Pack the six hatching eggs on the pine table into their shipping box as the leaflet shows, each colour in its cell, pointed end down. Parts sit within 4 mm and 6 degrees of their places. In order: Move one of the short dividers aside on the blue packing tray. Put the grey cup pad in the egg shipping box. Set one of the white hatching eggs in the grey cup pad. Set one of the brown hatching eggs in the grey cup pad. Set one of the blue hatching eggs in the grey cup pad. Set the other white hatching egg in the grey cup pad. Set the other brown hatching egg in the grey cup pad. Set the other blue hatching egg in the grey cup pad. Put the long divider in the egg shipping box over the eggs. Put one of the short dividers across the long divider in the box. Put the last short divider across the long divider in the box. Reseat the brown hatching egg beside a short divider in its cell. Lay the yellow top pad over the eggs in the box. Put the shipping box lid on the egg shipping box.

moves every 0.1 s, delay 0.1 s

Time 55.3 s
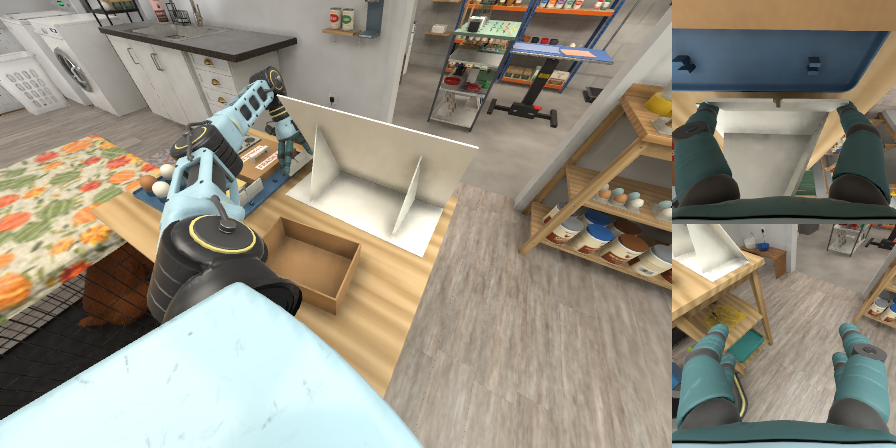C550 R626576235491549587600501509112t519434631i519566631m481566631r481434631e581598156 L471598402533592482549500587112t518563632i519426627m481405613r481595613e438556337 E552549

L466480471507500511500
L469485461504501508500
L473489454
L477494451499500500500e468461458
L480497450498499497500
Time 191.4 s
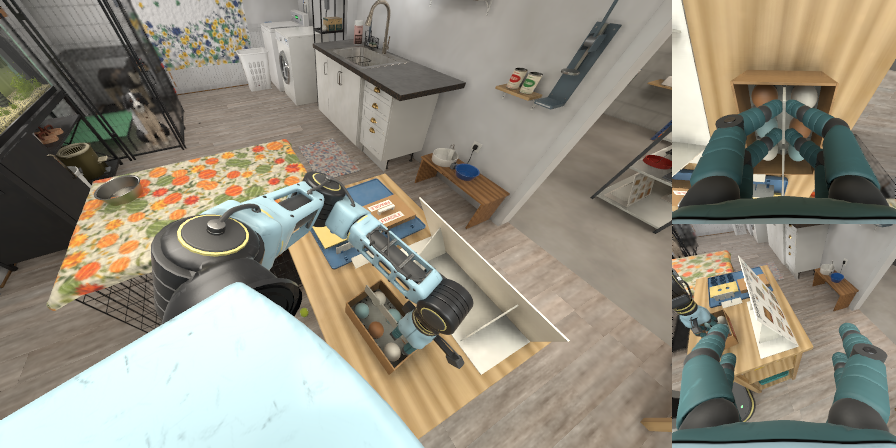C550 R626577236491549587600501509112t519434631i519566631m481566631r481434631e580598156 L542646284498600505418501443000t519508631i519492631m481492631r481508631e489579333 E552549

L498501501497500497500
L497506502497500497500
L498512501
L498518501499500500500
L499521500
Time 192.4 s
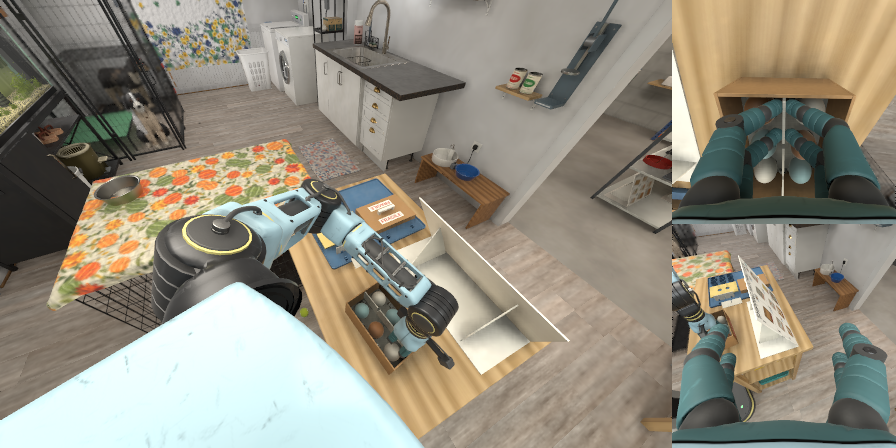C550 R626577236491549587600501509112t519434631i519566631m481566631r481434631e580598156 L542657284500600501418500443000t519508631i519492631m481492631r481508631e486583332 E552549

L499503500
hold
hold
hold
Lt500506500i500497500m500497500r500503500
Lt500504499
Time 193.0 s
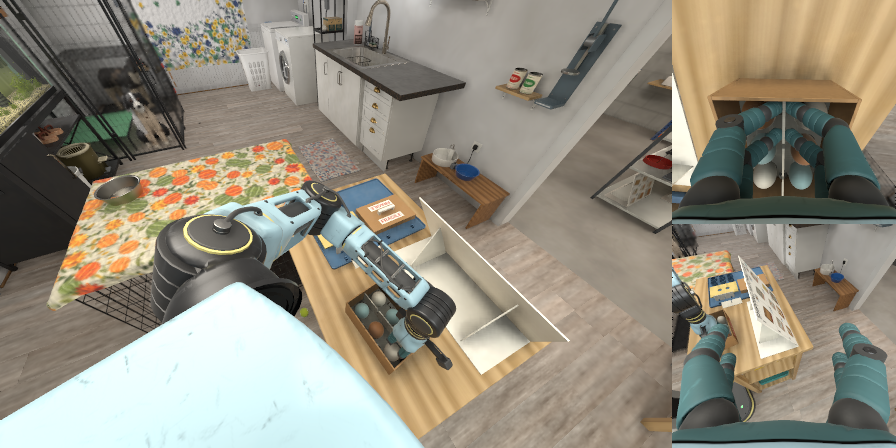C550 R626577236491549587600501509112t519434631i519566631m481566631r481434631e580598156 L542658284500600501418501443000t519508631i519492631m481492632r481508631e486583331 E552549

Lt500504499m500497500r500503500
Lt500504500i500496500m500497500r500503500
Lt500502501i500496500m500497500r500504500
Li500497500r500503500
hold
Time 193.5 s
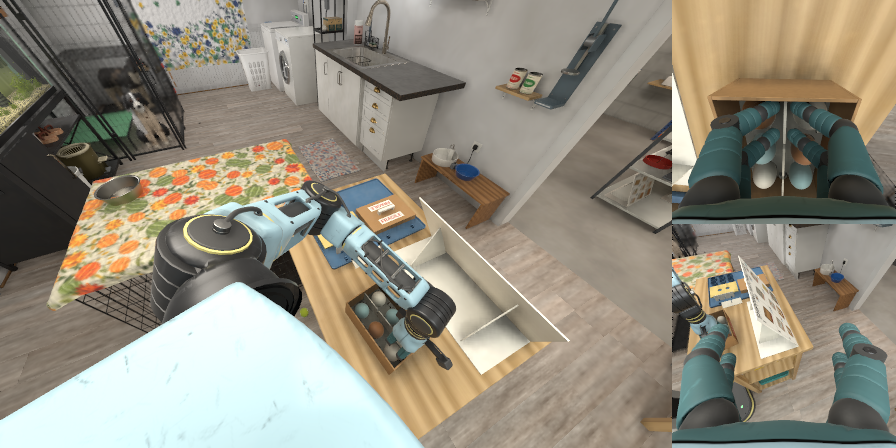C550 R626577236491549587600501509112t519434631i519566631m481566631r481434631e580598156 L542658284500600501418501443012t519514631i519487631m481487632r481513631e486583331 E552549

hold
hold
L498490502
L497481505500499500500
L493476516500493500500
L489477528500486500500e479483515
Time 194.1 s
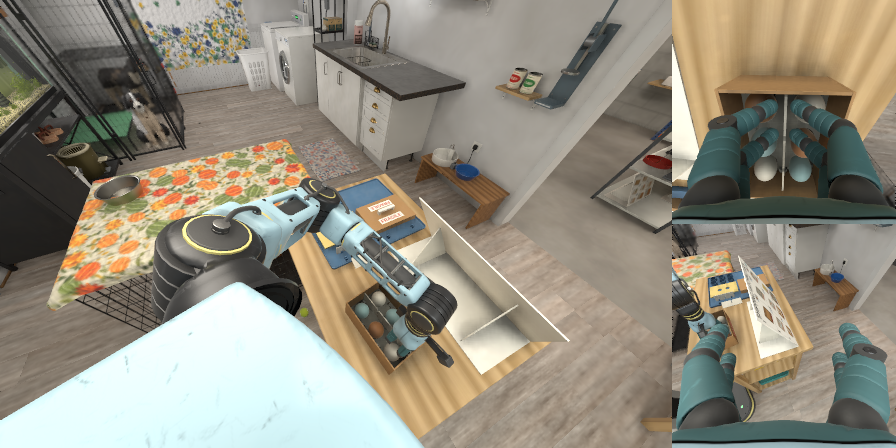C550 R626577236491549587600501509112t519434631i519566631m481566631r481434631e580598156 L542654285500600501418501443012t519514631i519486631m481486632r481514631e485582332 E552549

L485481537500481500500
L484485542500479500500
L483489545500478500500
L483492546500478500500
L483494546500477500500
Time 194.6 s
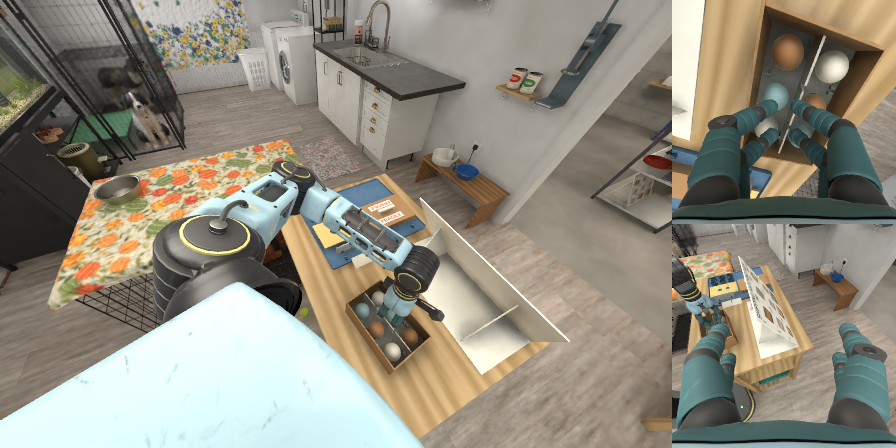C550 R626577235491549587600501509112t519434631i519566631m481566631r481434631e580598156 L536647302500600501438501421012t519514631i519486631m481486632r481514631e473575338 E552549

L483495545500477500500
L483496545501477500500
L483497546501478500500
L483498546501478500500
L483499546500478500500
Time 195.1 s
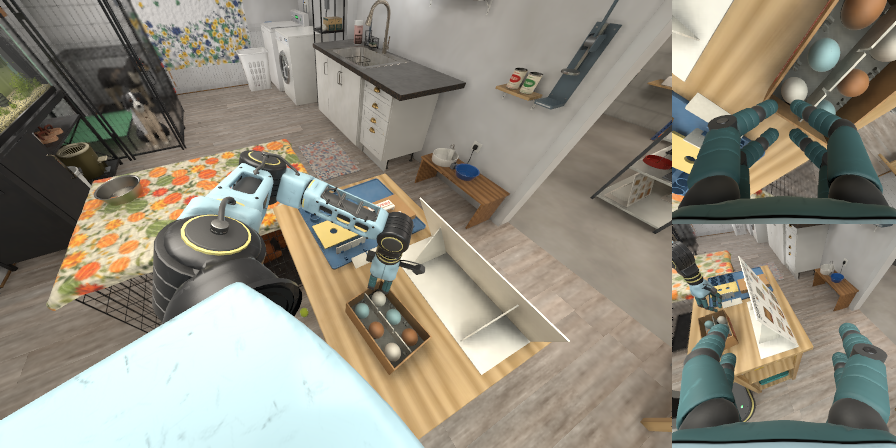C550 R626577235491549587600501509112t519434631i519566631m481566631r481434631e580598156 L528645325500600501472501404012t519514631i519486631m481486632r481514631e456569340 E552549

L482500545500478500500e482488500
L483500545500478500500
L483501545501477500500
L483502546501477500500
L483503546501477500500
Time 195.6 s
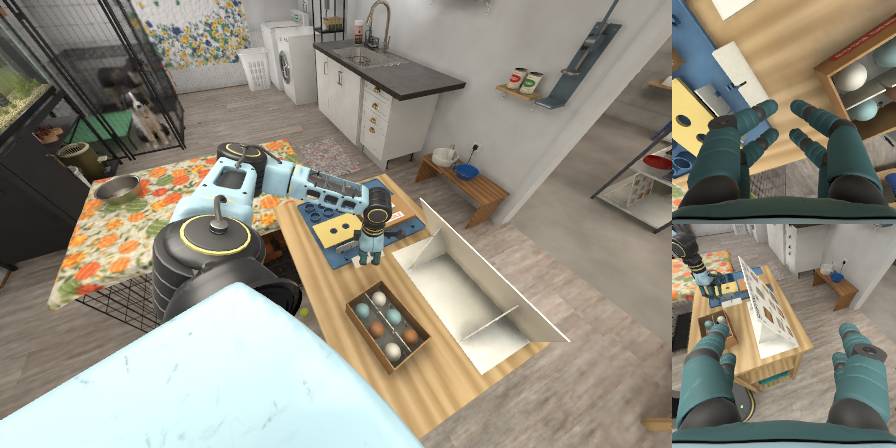C550 R626577235491549587600501509112t519434631i519566631m481566631r481434631e580598156 L521646345500600500506500400012t519514631i519486631m481486632r481514631e449565340 E552549

L483504545500478500500
L484505542500479500500
L484506539501481500500
L487506533501483500500
L490505527501486500500
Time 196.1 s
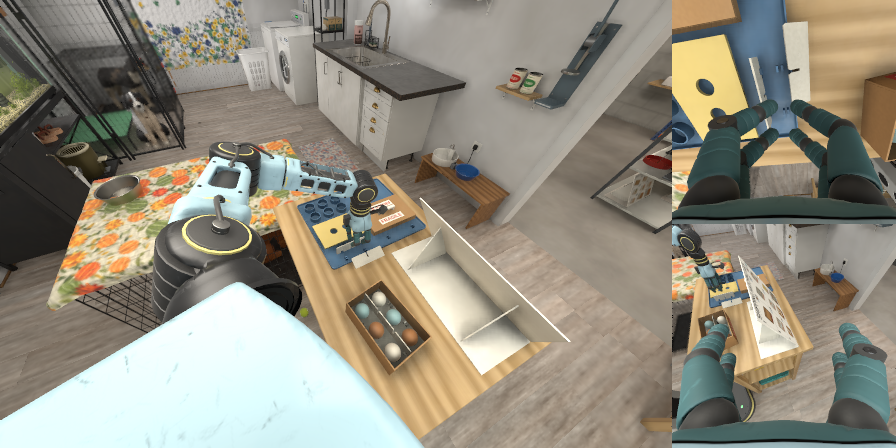C550 R626577235491549587600501509112t519434631i519566631m481566631r481434631e580598156 L515648362499600500534500406012t519514631i519486631m481486632r481514631e447565339 E552549

L493504519501490500500
L495503512501494500500
L496502506
hold
L499500500500499500500
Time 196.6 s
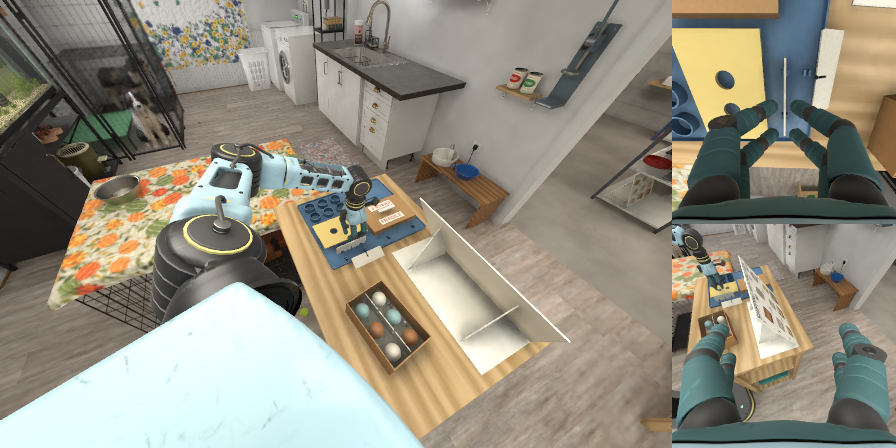C550 R626577235491549587600501509112t519434631i519566631m481566631r481434631e580598156 L512650369500600500545501411012t519514631i519486631m481486632r481514631e448566339 E552549

hold
hold
L500507498t500501499i500499500m500499499r500501500
L500514498t500501499
L500522498t500501500m500499500
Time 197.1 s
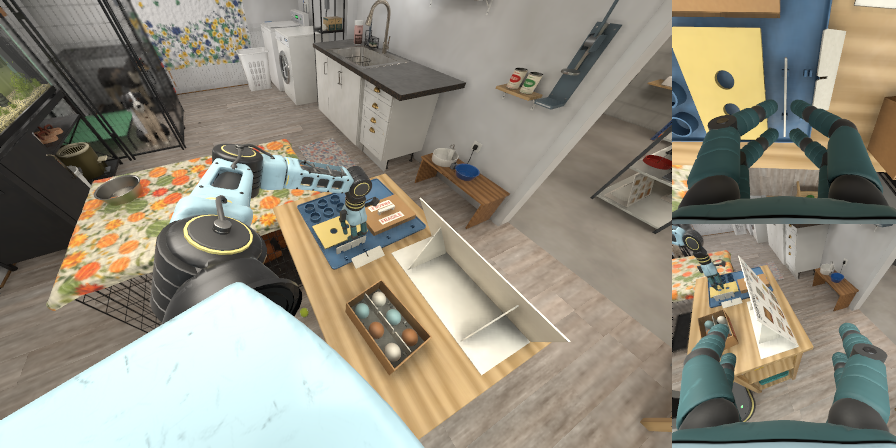C550 R626577235491549587600501509112t519434631i519566631m481566631r481434631e580598156 L513652369499600500546500411013t519515631i519485631m481486631r481515631e449567340 E552549

L500524498
L499523499
L499519499
L499514499
L499510499e506502501
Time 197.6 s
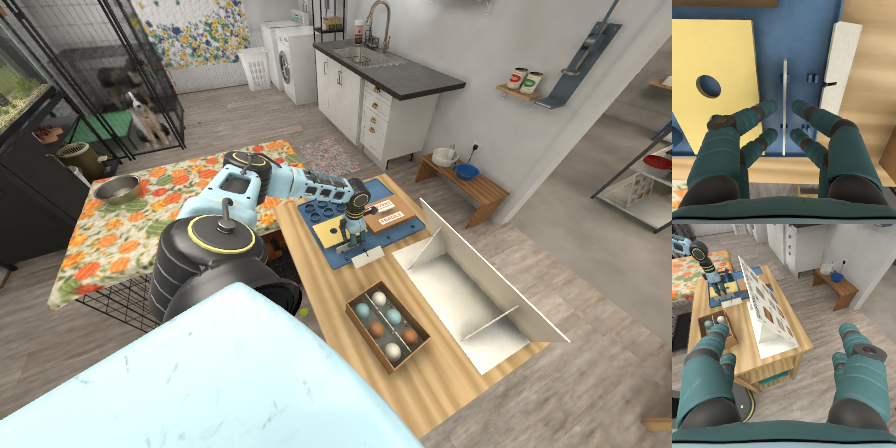C550 R626577235491549587600501509112t519434631i519566631m481566631r481434631e580598156 L513661369499600500546500411014t519515631i519485631m481485631r481515631e451570339 E552549

L500506499
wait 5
L499499499
hold
hold
Lt500494501i500503501m500503501r500497501
hold
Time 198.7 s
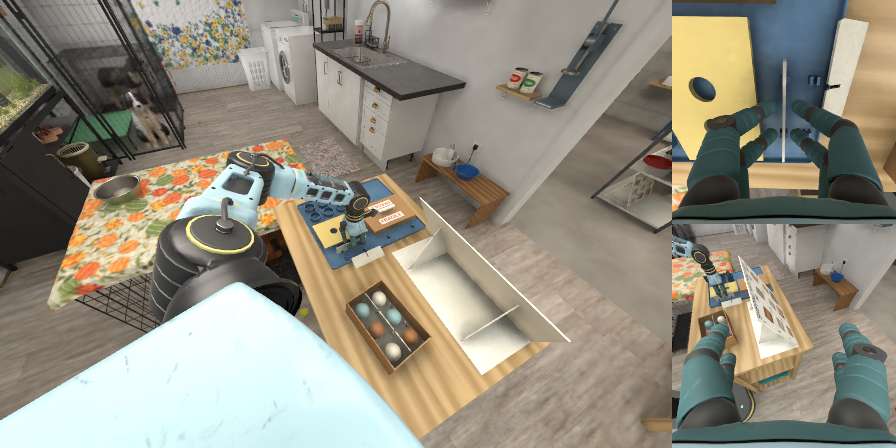C550 R626576235491549587600501509112t519434631i519566631m481566631r481434631e580598156 L513663369499600500546501411014t519515631i519485631m481485631r481515631e453570339 E552549

Lt500494500i500503501m500504500r500497501
Lt500497499i500504500m500505499r500495500
Li500504499r500496499
hold
hold
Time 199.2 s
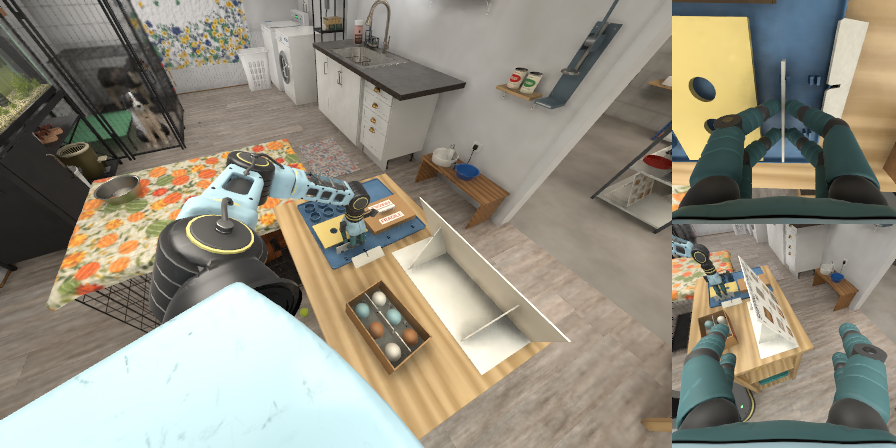C550 R626576235491549587600501509112t519434631i519566631m481566631r481434631e581598156 L513663369499600500546501411002t519508631i519490631m481490631r481509632e453570339 E552549

Lr500499500
Lt500499500i500502500
Li500503500m500502500
Lt500498500i500504500
Li500505499m500504499r500499499
Lt500498499r500498499
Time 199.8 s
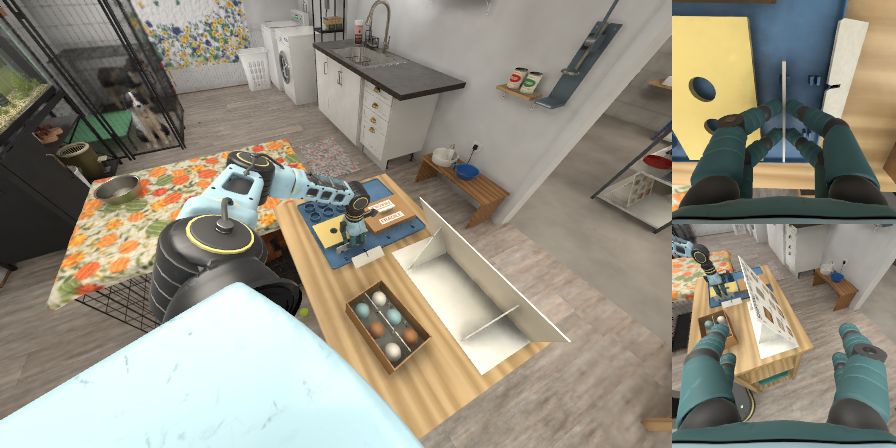C550 R626576235491549587600501509112t519434631i519566631m481566631r481434631e581598156 L513663369499600500546500411001t519508631i519492632m481491632r481509632e453570339 E552549

Lt500496498i500504498m500504498r500496498
Lt500495496i500503498r500494497
Lt500494496i500502498r500493497
Lt500493496r500493497
Li500503498m500504498r500493497
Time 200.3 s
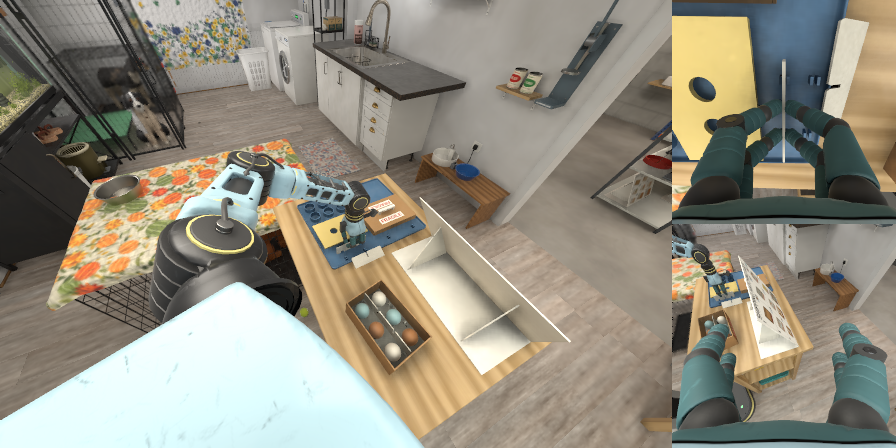C550 R626576235491549587600501509112t519434631i519566631m481566631r481434631e581598156 L513663369499600500546501411000t519507630i519491631m481492631r481507630e453570339 E552549

Lt501493498i500505497r500493497
L500499499
hold
hold
hold
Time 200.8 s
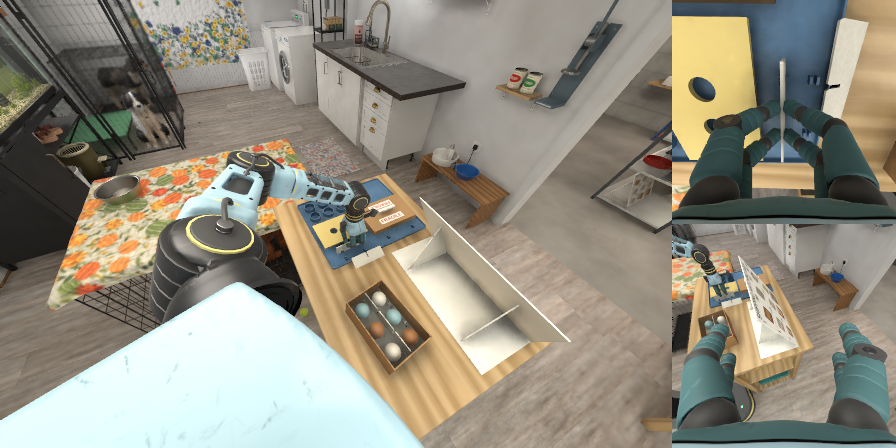C550 R626576235491549587600501509112t519434631i519566631m481566631r481434631e581598156 L513663369499600500546501411000t519505630i519490631m481491631r481506630e453570339 E552549

L499490499
L499480497
L501467490500499499500
L504459480501498499500
L508459465501498499500
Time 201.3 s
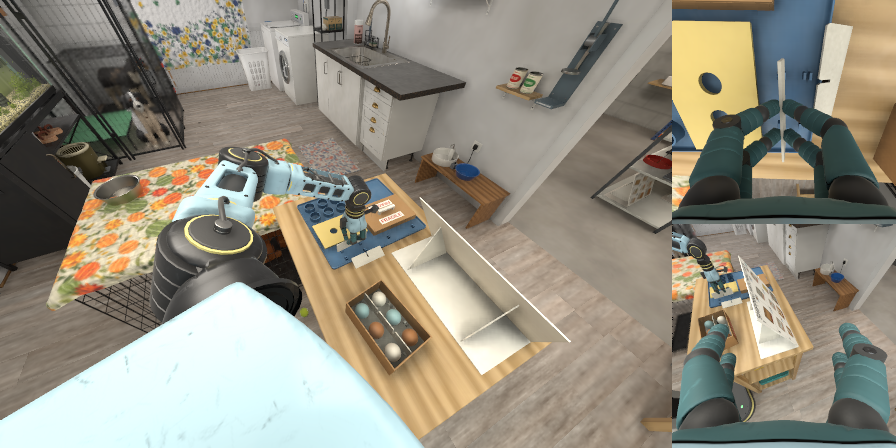C550 R626576235491549587600501509112t519434631i519566631m481566631r481434631e580598155 L513653366500600501547501412000t519505630i519490631m481491631r481506630e448566339 E552549

L511464453501497499500
L513471444500497499500
L514477440500497499500
L514483437500497499500
L515488436500497499500
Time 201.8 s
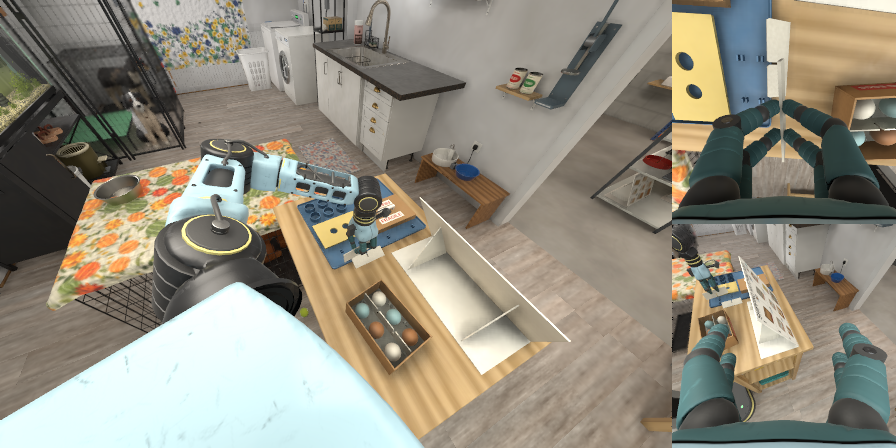C550 R626576236491549587600501509112t519434631i519566631m481566631r481434631e581598156 L519641346502600503550502413000t519505630i519490631m481491631r481506630e445563339 E552549

L515492436500497499500e516507503
L515496436500497498500e521510503
L514499439500497498500e525512503
L512502443500497498500
L510504452
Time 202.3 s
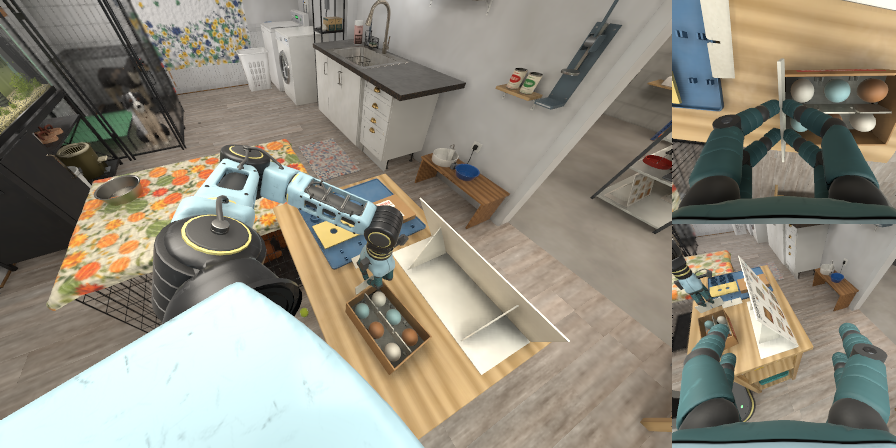C550 R626576236491549587600501509112t519434631i519566631m481566631r481434631e580598156 L526639316504600504555501416000t519505630i519490631m481491631r481506630e454568340 E552549

L508505461500498499500
L505506472
L503505482
L501503491
L500501496
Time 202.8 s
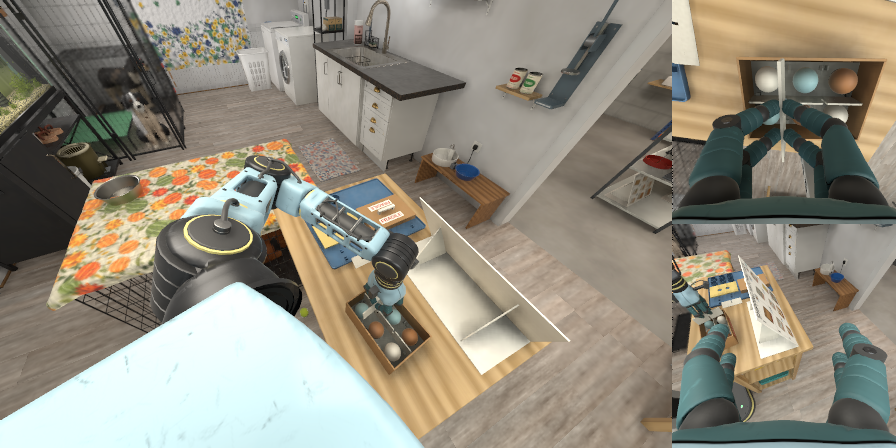C550 R626576236491549587600501509112t519434631i519566631m481566631r481434631e580598156 L529641304505600505556501417000t519505630i519490631m481491631r481506630e461573340 E552549

hold
hold
L499504499501500501500
L500508499502500502500
L500511499502500502500
L499510499
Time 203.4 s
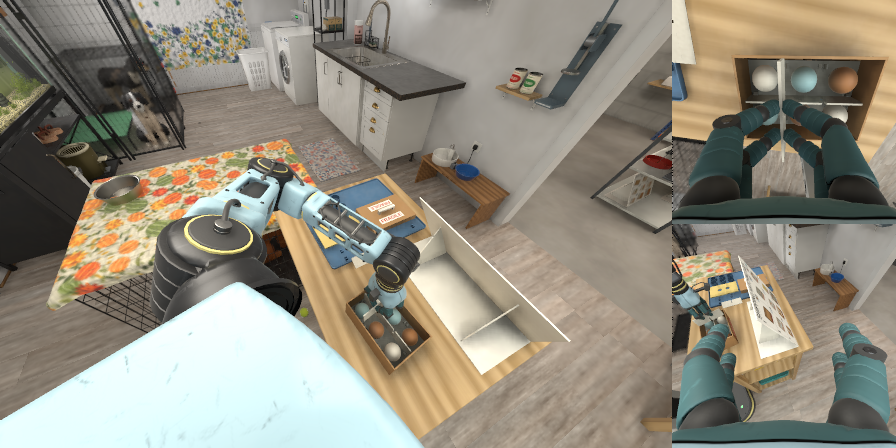C550 R626576236491549587600501509112t519434631i519566631m481566631r481434631e581598156 L529643304504600506556502417000t519505630i519490631m481491631r481506630e462574339 E552549

L498507499501500501500
L497504498
L498503499498500503500
L500504500496500505500
L501507501496500505500
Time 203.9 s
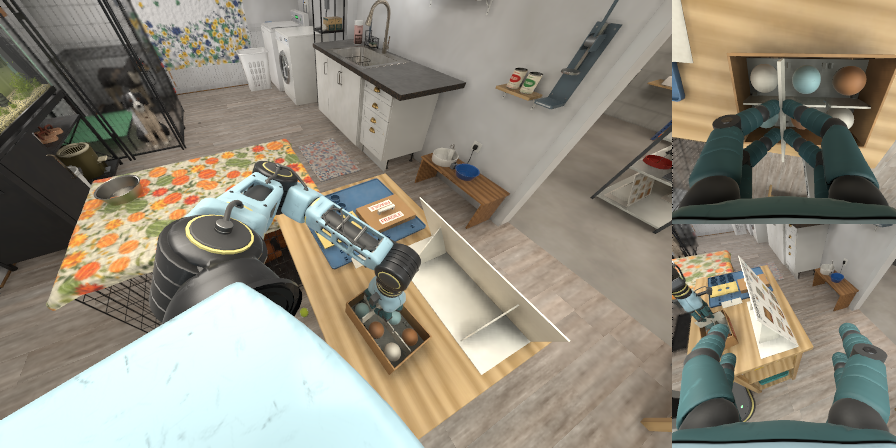C550 R626576236491549587600501509112t519434631i519566631m481566631r481434631e580598156 L528646303501600506556505417000t519505630i519490631m481491631r481506630e464576339 E552549

L501510501
L500514500
L499517500
L498517500
L499515500
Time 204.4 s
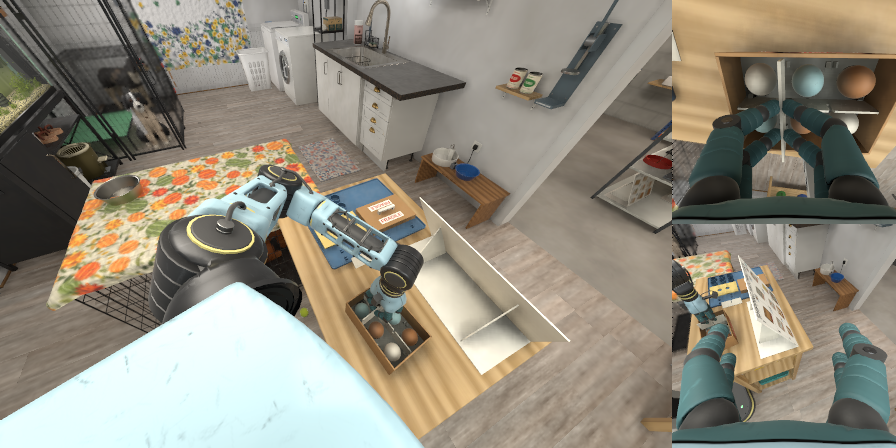C550 R626576236491549587600501509112t519434631i519566631m481566631r481434631e580598156 L529651304497600503556504417000t519505630i519490631m481491631r481506630e466578338 E552549

L499513500
L499511499
L499509500
L499507500
Lt499503501i500505499m500504498r500501500e503499500
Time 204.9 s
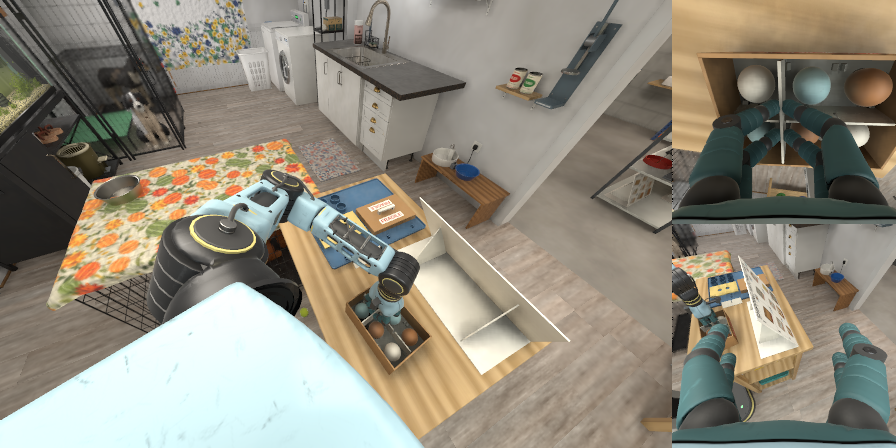C550 R626576236491549587600501509112t519434631i519566631m481566631r481434631e580598156 L529657304497600503556504417000t519505630i519489631m481491631r481505630e466580337 E552549

L498503499t498505502i500504500m500507498r500502501
Lt498506502m500507497
Lt498504501i500505499m500507497
Lt500499500i500506498m500507497
L499499499t501497499i500508497r500499500
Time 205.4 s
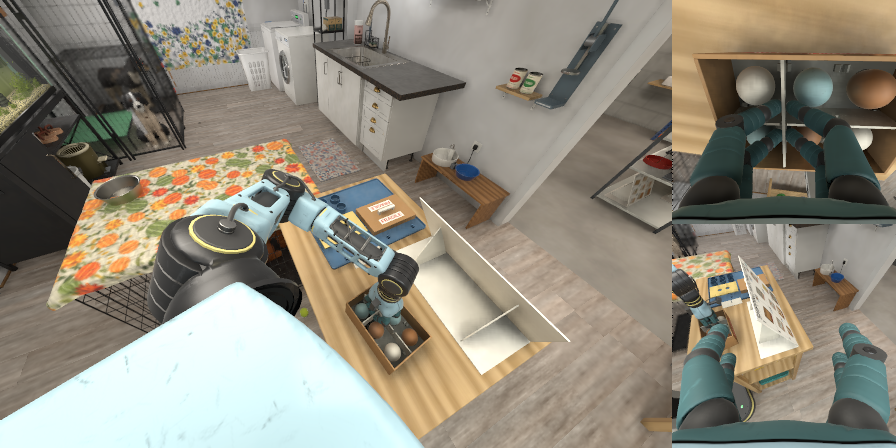C550 R626576235491549587600501509112t519434631i519566631m481566631r481434631e580598156 L529658304497600503556504417003t517510632i519491631m481493630r481509631e467580337 E552549

L499493499
L499485499
L500477499t501496499i500501499m500500501r500499500
L500473499t502493497i500500499
L499472499t502491496i500499499r500499500
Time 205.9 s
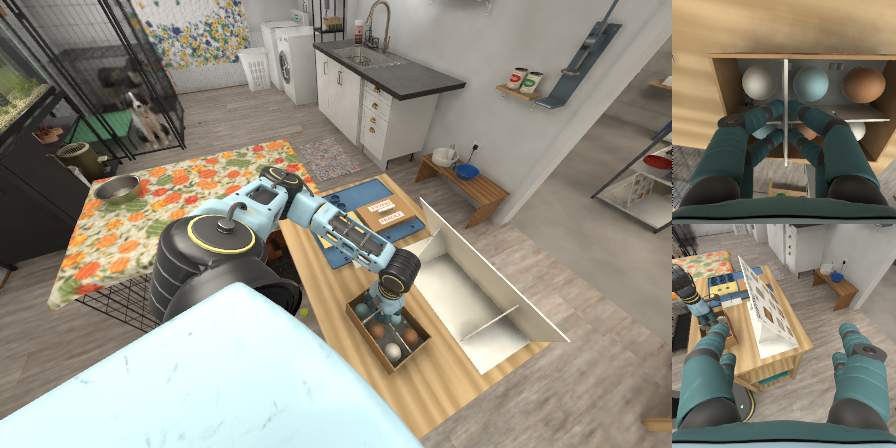C550 R626576236491549587600501509112t519434631i519566631m481566631r481434631e580598156 L529651304497600503556504417000t519508631i519492631m481493631r481510632e466578338 E552549

L499473500t501491495m500501499r500501500
L499479500i500505498
L499485500t499495497i500507497
L499491500
hold
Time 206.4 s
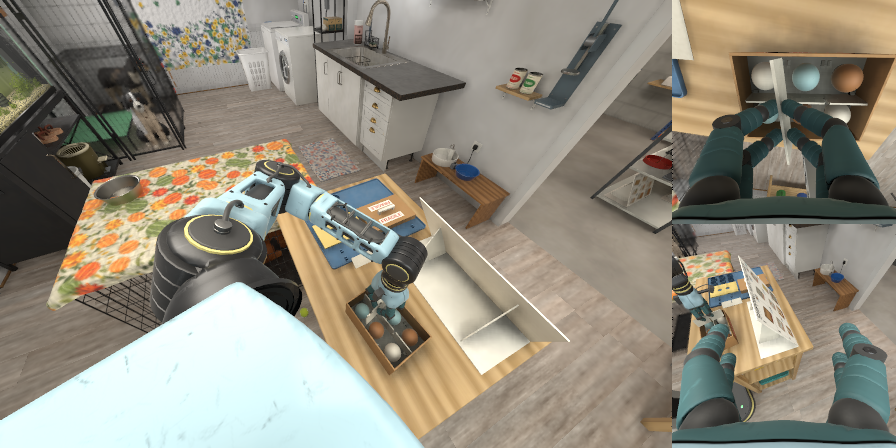C550 R626576236491549587600501509112t519434631i519566631m481566631r481434631e580598156 L529643304497600503556504417000t519504629i519489631m481493630r481511632e465575339 E552549

hold
Lt499504503i500504500
Lt499505503m500502499
Lt498505503
Lt499503502i500505499
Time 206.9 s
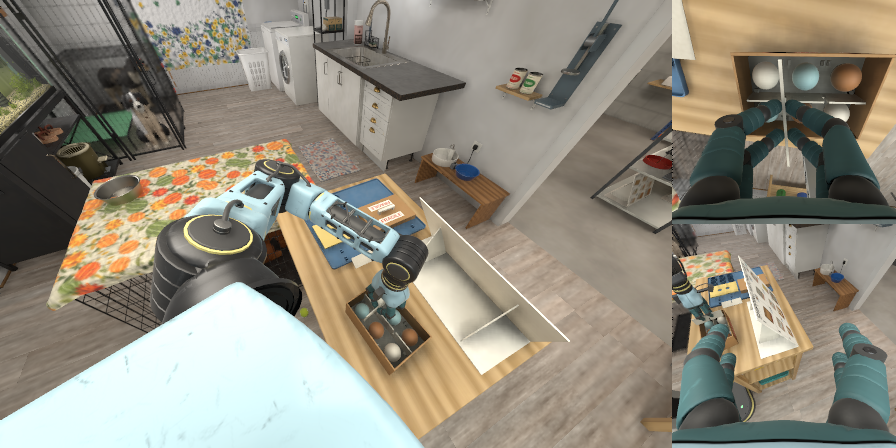C550 R626576236491549587600501509112t519434631i519566631m481566631r481434631e580598156 L529642304497600503556504417002t518509632i519492631m481494630r481512632e465575339 E552549

L499499503t499500500i500507498m500501500
L500496508500502500500t501496498i500506497r500501500
L501495512501505500500t502493497
L501497511502511499500t503492496i500502499
L500499509502516499500t503491495i500501498
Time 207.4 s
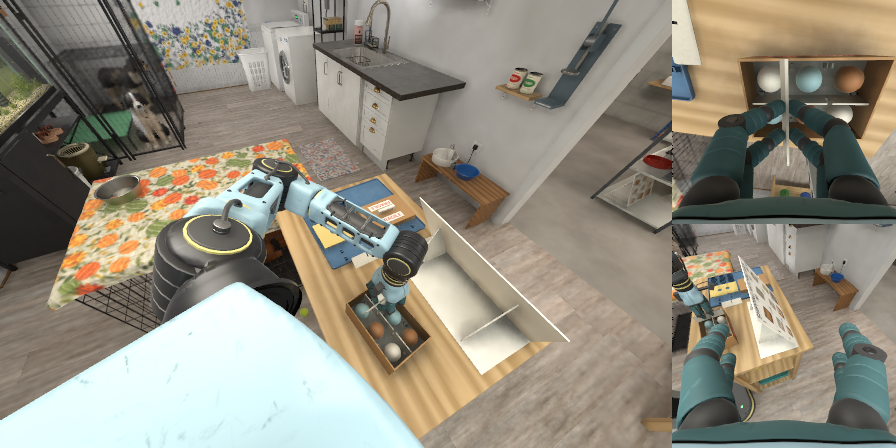C550 R626576236491549587600501509112t519434631i519566631m481566631r481434631e580598156 L529641307497600504551505414000t519509632i519493630m481494630r481513632e464574340 E552549

L500500508502520499500t502491495
L500500508503521499500t500491495i500503498m500499500e499493502
L500500508503521499500t498492496i500506498
L500500508503521499500
L500501508503521499500
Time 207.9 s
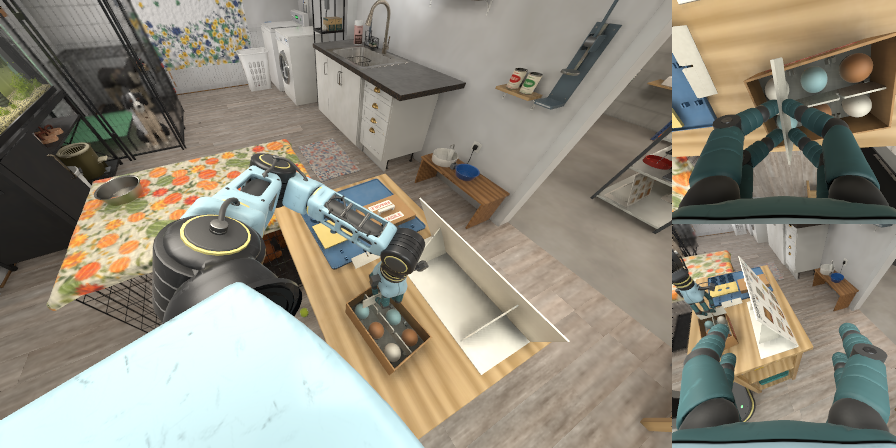C550 R626577236491549587600501509112t519434631i519566631m481566631r481434631e580598156 L530642311500600508522508403000t519505629i519490631m481493630r481513632e463571340 E552549

L500501507503522499500
L500501507503522500500
L500501508504521500500
L500502508504520500500
L500502507503519500500
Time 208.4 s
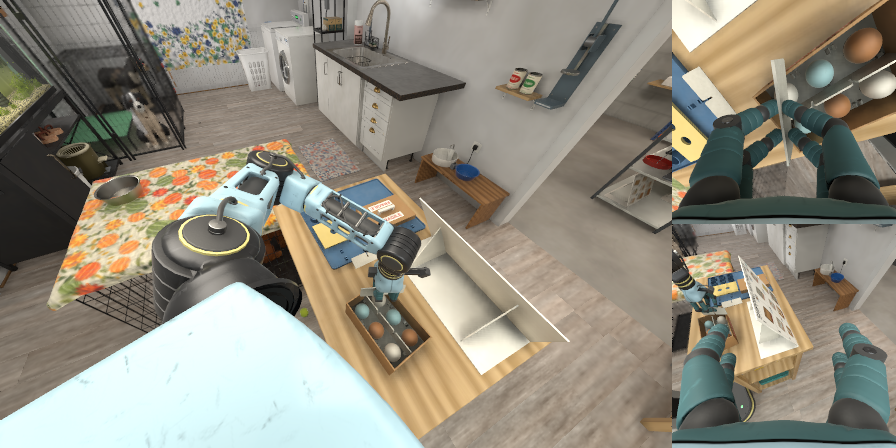C550 R626577236491549587600501509112t519434631i519566631m481566631r481434631e580598156 L530642314503599512493512401000t519505629i519490631m481493630r481513632e462571341 E552549

L500502506503517500500
L499502505503514501500
L499501504502511501500
L499503502501507500500
L499506501501504500500
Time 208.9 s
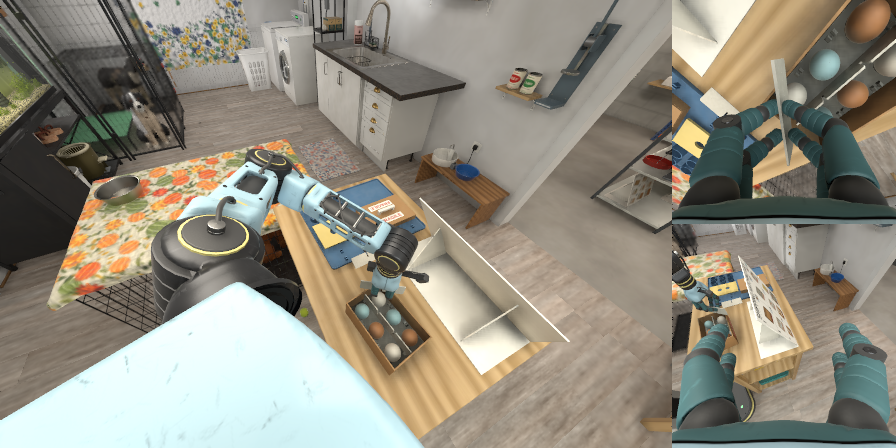C550 R626577236491549587600501509112t519434631i519566631m481566631r481434631e580598156 L531644317506599515470516406000t519505629i519490631m481493630r481513632e461570341 E552549

L499509500
L499509499
L499507499
L499504499
L499502500
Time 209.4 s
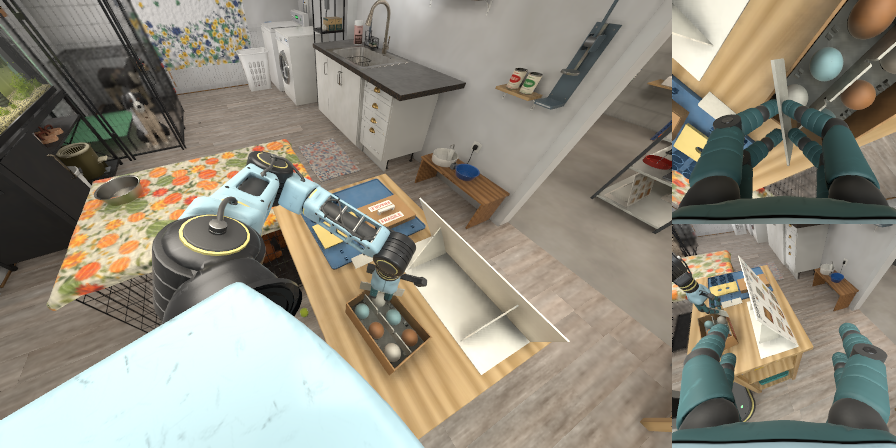C550 R626577236491549587600501509112t519434631i519566631m481566631r481434631e580598156 L531647317506599516468517407000t519505629i519490631m481493630r481513632e462571340 E552549

hold
hold
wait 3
L499501500
hold
hold
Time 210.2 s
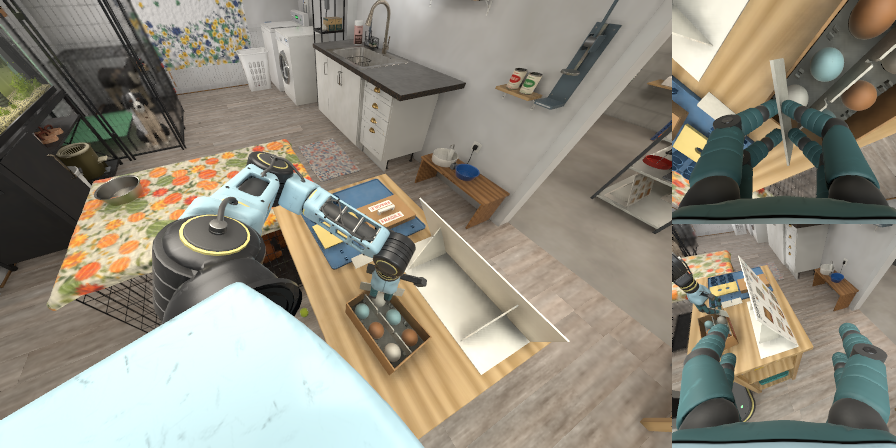C550 R626577236491549587600501509112t519434631i519566631m481566631r481434631e580598156 L531647317506599516468517407000t519504629i519489631m481493630r481513632e462571340 E552549

hold
Lt500510503i500497500m500497500r500500499
Lt500511504i500496500
Lt500512504
Lt500508501i500499500m500497500
Lt500501500i500501500m500497501
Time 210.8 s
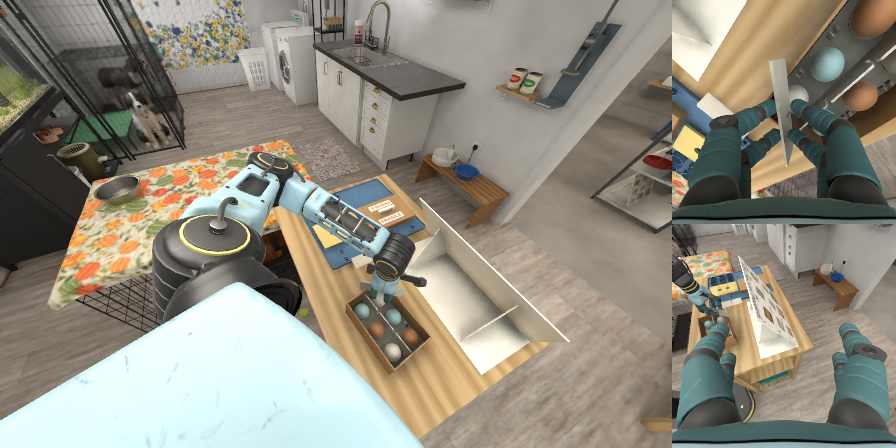C550 R626577236491549587600501509112t519434631i519566631m481566631r481434631e580598156 L531648317506599516468517407013t519516633i519486631m481490630r481513631e462571340 E552549

Lt500497499
Lt500496499
Lt500497499
hold
hold
L499499501495496501500
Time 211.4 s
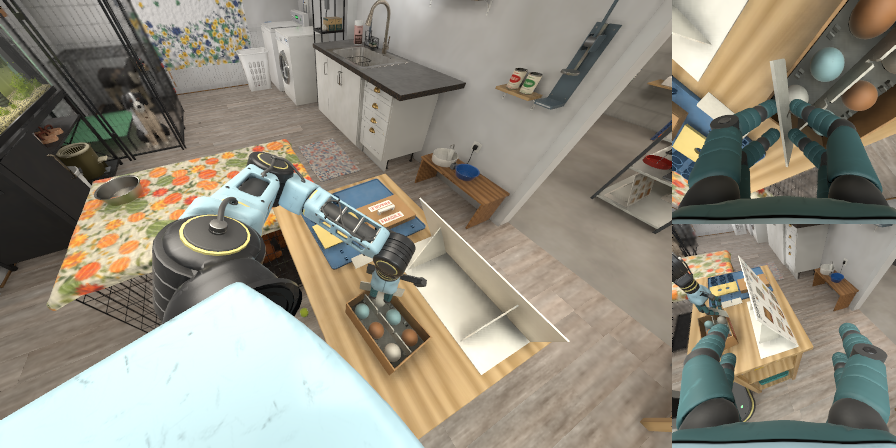C550 R626577236491549587600501509112t519434631i519566631m481566631r481434631e580598156 L531647317506599516468517407010t519513631i519487631m481488631r481513631e462571340 E552549

L500498501490491503500
L501497502487489504500e501495502
L501496501488490503500
L500497501492494502500
hold
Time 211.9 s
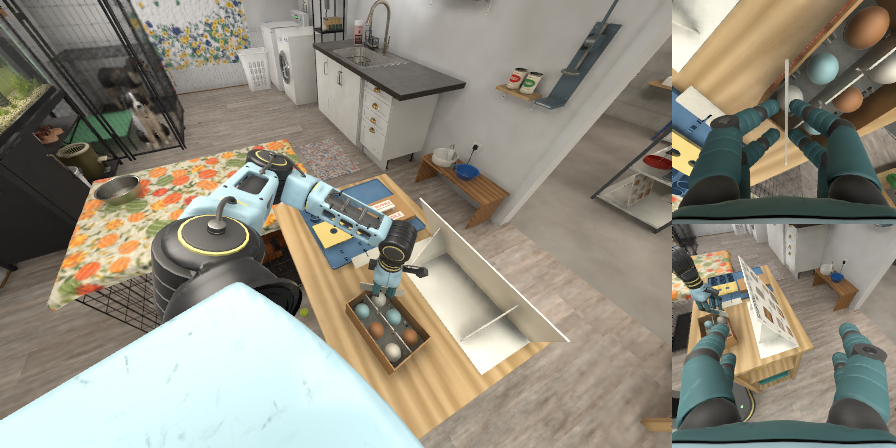C550 R626577236491549587600501509112t519434631i519566631m481566631r481434631e580598156 L531647317501600502480502402009t519513631i519487631m481488631r481513631e462570341 E552549

hold
hold
hold
hold
hold
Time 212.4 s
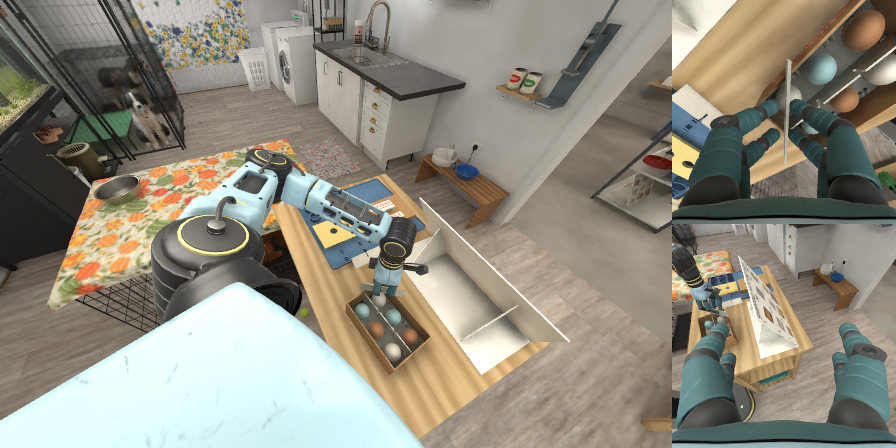C550 R626577236491549587600501509112t519434631i519566631m481566631r481434631e580598156 L531646317500600500481500402009t519513631i519487631m481488631r481513631e462570341 E552549

hold
Lt500495500i500503500m500504500r500497500
hold
Li500504500r500496500
hold
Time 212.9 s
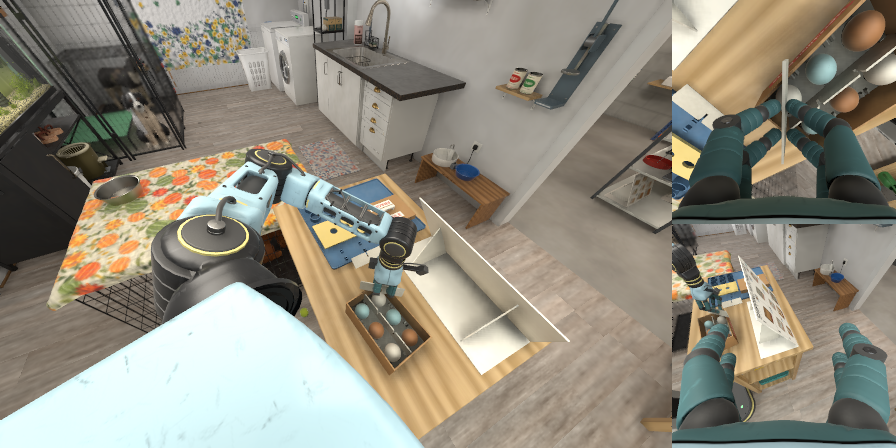C550 R626577235491549587600501509112t519434631i519566631m481566631r481434631e580598156 L531646317500600500481500402003t519509631i519490631m481491631r481510631e462570341 E552549

hold
Lt499499500i500502500
Li500503500r500497500
Lt499499499i500504499
Li500505499r500496500
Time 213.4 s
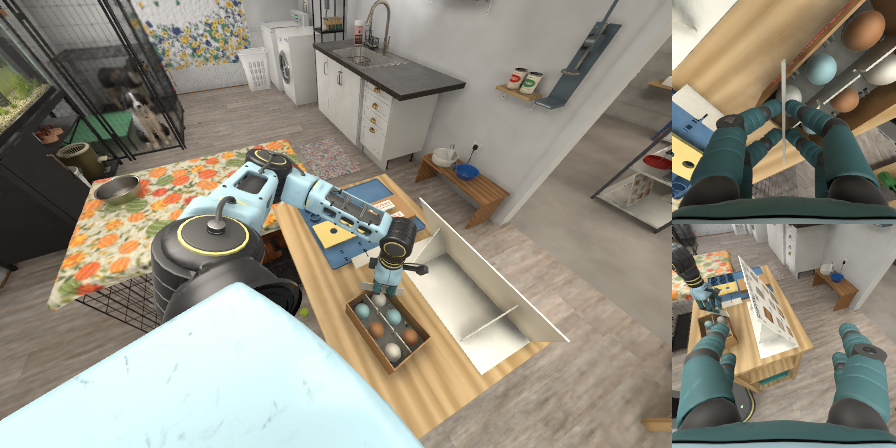C550 R626577236491549587600501509112t519434631i519566631m481566631r481434631e580598156 L531646317500600500481500402001t518508631i519491632m481491631r481509631e462570341 E552549

Lt499498498i500505498m500502499r500496498
Lt500497498m500503499
Li500502499m500504499r500499499
Lt502496500i500501499m500505499r500500499
L499498499
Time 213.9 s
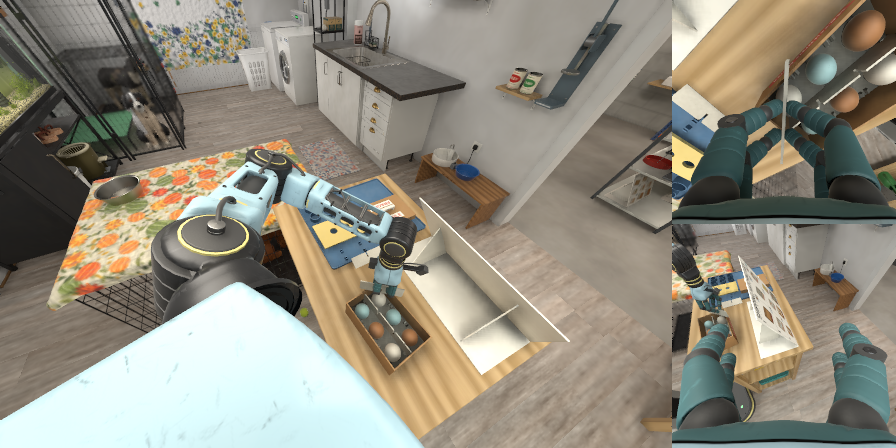C550 R626577236491549587600501509112t519434631i519566631m481566631r481434631e580598156 L531646317500600500481500402000t518508631i519492631m481492631r481508631e462570341 E552549

L499492499
L499485498500499500500
L497485492500496500500
L496490486501491499500
L496495485501486499500
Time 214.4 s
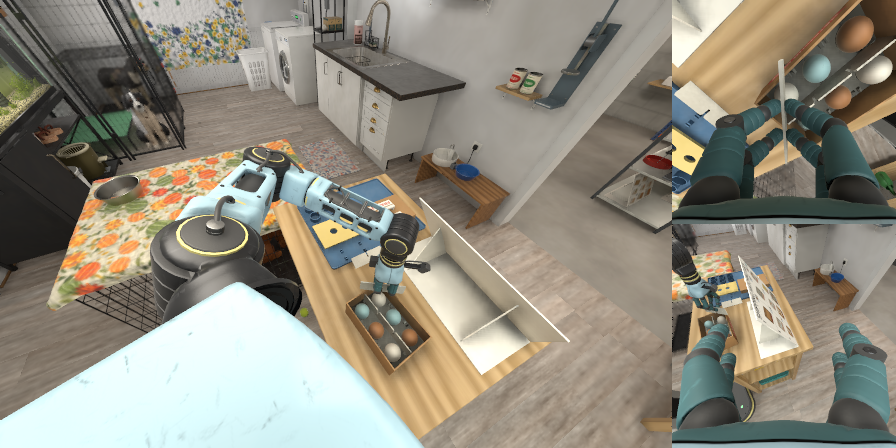C550 R626577235491549587600501509112t519434631i519566631m481566631r481434631e580598156 L531642315501600500485500401000t519507631i519491632m481493631r481510631e461569341 E552549

L496498487501482499500
L496500489500480499500
L497500489500479498500
L497500490500479498500
L497500490501479498500
